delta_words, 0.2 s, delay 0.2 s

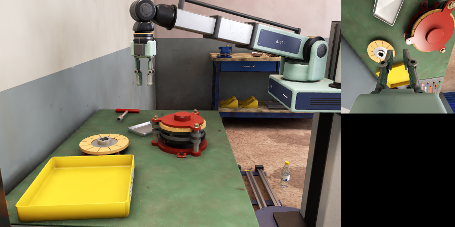R -90 179 999, 0 100 0, 96 0 -28, 24. Base. Camera 401, 0 28 96, 100 0 0

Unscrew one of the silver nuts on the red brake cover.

R right 21 down 11 near 11 cw 12 B500500500
